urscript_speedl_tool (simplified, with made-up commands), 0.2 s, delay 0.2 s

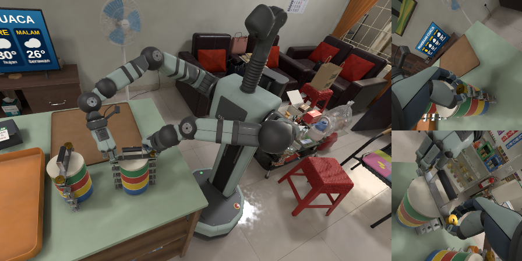R -220 599 470, 1 100 1, 58 0 -81, 18, tips 12 24 104, 19 55 105, 5 54 104, -8 34 52. L -73 598 502, 1 100 0, 72 0 -70, 18, tips 13 -25 103, 20 -56 105, 5 -55 104, -8 -34 52. Base. Camera 810, 10 67 73, 99 -15 0

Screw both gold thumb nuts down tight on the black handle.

right: speedl(in_tool([0.002, -0.002, 0.000, -0.02, 0.00, 1.68]), a=5)
right: rq_move(246)
right: set_thumb([0.000, 0.006, 0.001])
right: set_index([0.000, 0.000, 0.000])
right: set_middle([0.000, 0.000, 0.000])
right: set_ring([0.000, 0.001, -0.007])
left: speedl(in_tool([0.002, 0.001, 0.000, 0.00, 0.00, 1.63]), a=5)
left: rq_move(245)
left: set_thumb([0.000, -0.007, -0.002])
left: set_index([0.000, 0.005, 0.001])
left: set_middle([0.000, 0.000, 0.000])
left: set_ring([0.000, 0.000, -0.006])
set_base([0.000, 0.000, 0.00])
